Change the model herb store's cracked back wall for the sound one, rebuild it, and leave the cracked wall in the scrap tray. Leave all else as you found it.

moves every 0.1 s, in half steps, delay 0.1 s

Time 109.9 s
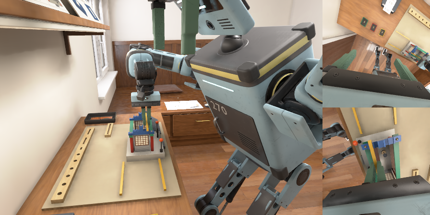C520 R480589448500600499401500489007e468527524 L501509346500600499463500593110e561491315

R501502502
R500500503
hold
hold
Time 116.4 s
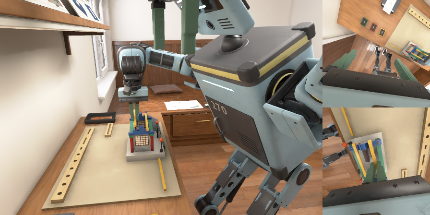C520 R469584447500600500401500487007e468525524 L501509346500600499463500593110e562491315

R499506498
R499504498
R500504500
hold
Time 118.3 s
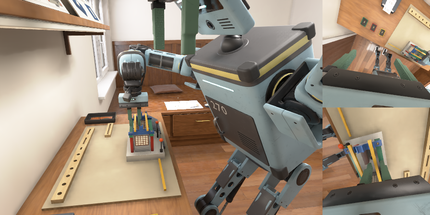C520 R469590447500600500401500489023e468528524 L501509346500600499463500593110e561491315

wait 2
R500478500
R504458495
R517452472
R529458445e489462446
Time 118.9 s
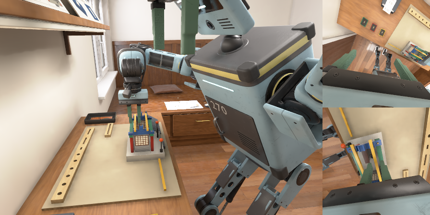C520 R469585447500600500401500489023e468526523 L501509346500600499463500593110e561491315

R540482427
R546506419
R548526418
R545536420
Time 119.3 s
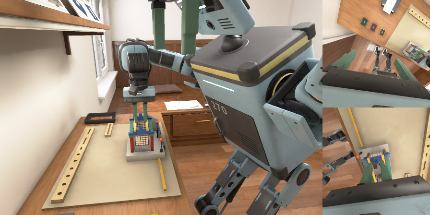C520 R477581432500600500401500489023e465520507 L501509346500600499463500593110e562491315

R543546422
R543552424e498514406
R540558431
R537564436
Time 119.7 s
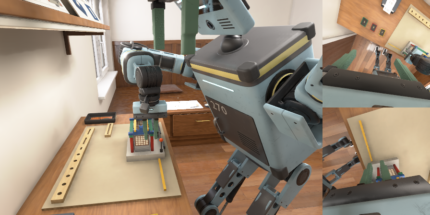C520 R486589417500600501401500489023e463523486 L501509346500600499463501593110e561491315

R531572446
R526576455
R515564473
R507548490
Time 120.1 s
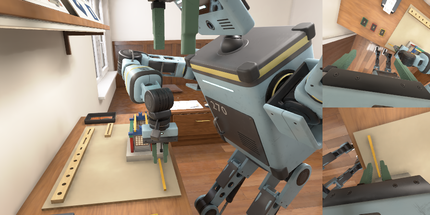C520 R494606402500600501401500489023e464532470 L501509346500600499463500593110e561491315

R502530499
R500516500
R500508500
hold
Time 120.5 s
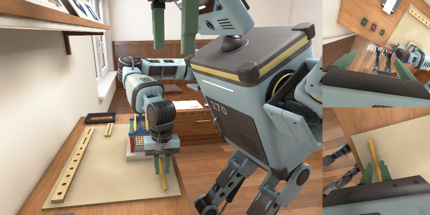C520 R495613401500600500401500489023e464537468 L501509346500600499463500593110e561491315

hold
hold
R500510500500498500500
R500518500500498500493
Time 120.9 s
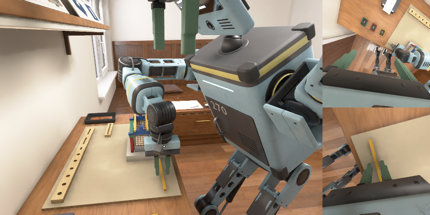C520 R495614401500600500401500489023e464537467 L501509346500600499463500593110e561491315

R500520500
R500516500
R502510499
hold
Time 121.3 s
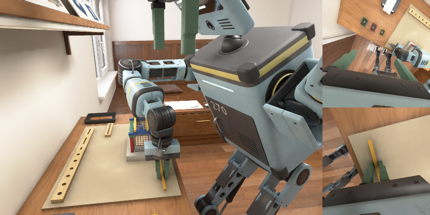C520 R495618401500600500401500489016e464539467 L501509346500600499463500593110e561491315

hold
R498500501500500500484
hold
hold
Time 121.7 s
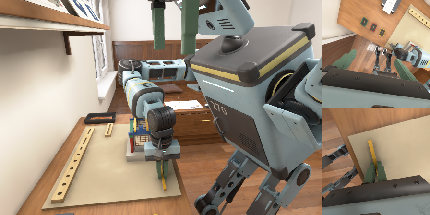C520 R495618401500600500401500489007e464540467 L501509346500600499463500593110e561491315

hold
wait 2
R500476500
R500450500
R498424504e501448512
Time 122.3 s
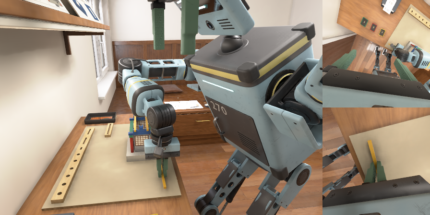C520 R495616401500600500401500488007e464539467 L501509346500600499463500593110e561491315

R494408509
R492404519
R486408534
R476420551
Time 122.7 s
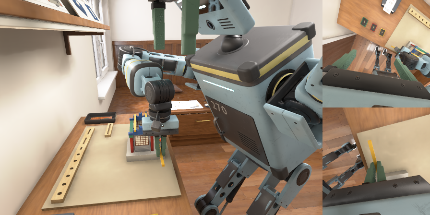C520 R494595404500600500401500488007e464527472 L501509346500600499463500593110e562491315

R469438569
R464454581502498499500
R461468588e503486599
R461478590e507492605
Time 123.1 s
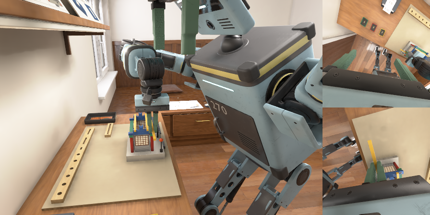C520 R487582420500600500401500487007e463521490 L501509346500600499463500593110e561491315

R459484592501500502500e513500603
R461490590
R463496586
R470504566
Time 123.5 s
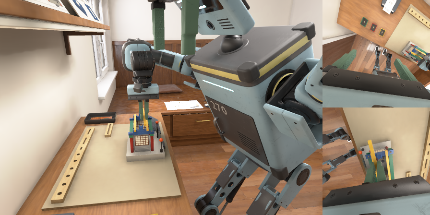C520 R478579440500600500401500487007e466520513 L501509346500600499463500593110e561491315

R482514542
R492516519
R496514505
R500510500
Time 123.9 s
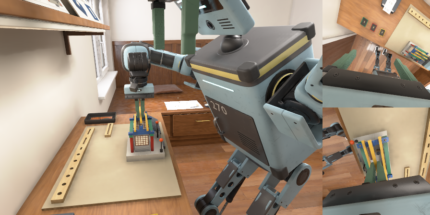C520 R474581448500600500401500487007e469524524 L501509346500600499463500593110e562491315

R502506499
hold
R499502498
hold
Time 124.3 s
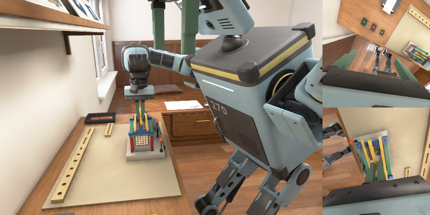C520 R474582448500600501401500487007e469525524 L501509346500600499463500593110e561491315

hold
hold
R500506497500502500500
R500512497500504500500
R500516497
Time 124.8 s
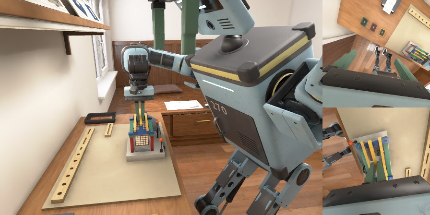C520 R474584448500600501401500488007e468525524 L501509346500600499463500593110e561491315

R502514499
R500508500
hold
hold
R500502500500500500516
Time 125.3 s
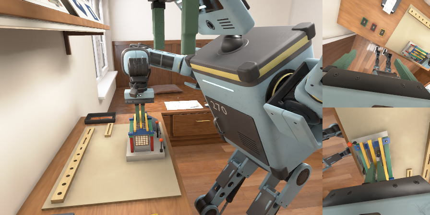C520 R474586447500600500401500489007e468526523 L501509346500600499463500593110e561491315

hold
hold
hold
hold
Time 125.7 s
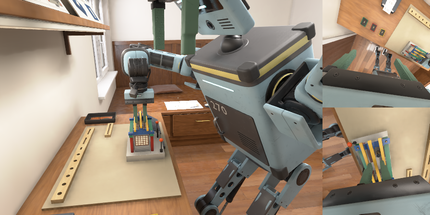C520 R474586447500600500401500489023e468527524 L501509346500600499463500593110e561491315

hold
R499482506e506482505
R501466517500500500504e513480520
R502466549e526494551
R505476582e543506583
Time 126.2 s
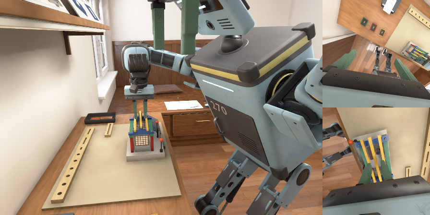C520 R474582450500600500401500489027e469524525 L501510346500600499463500593110e561491315

R505490599
R505502605
R505512605
R505520602
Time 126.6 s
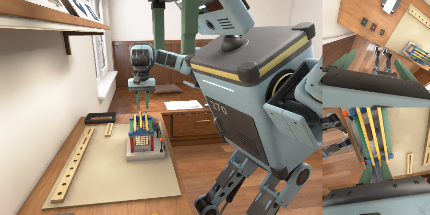C520 R475580472500600500401500489027e481528546 L501509346500600499463500593110e561491315

R504530600
R503540596
R504554585
R505564569
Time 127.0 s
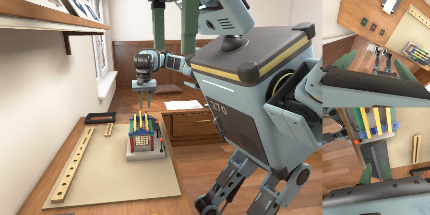C520 R476588494500600500401500489027e501539564 L501509346500600499463500593110e561491315

R504562545
R500550520
R499532506
R498516501
